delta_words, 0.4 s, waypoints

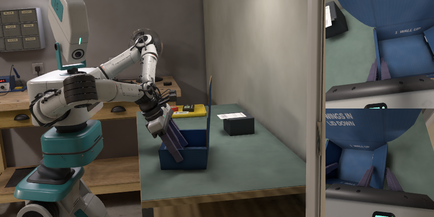R 25 497 1413, 44 89 11, -14 18 -97, 45. L 52 527 1637, 52 85 -7, -15 1 -99, 9. Base. Camera 548, -2 23 97, 100 7 0

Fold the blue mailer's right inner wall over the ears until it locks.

R left 2 down 27 near 3 tipnear 13 cw 1 tipright 4 close 8 L down 2 tipaway 0 close 9 B500500500
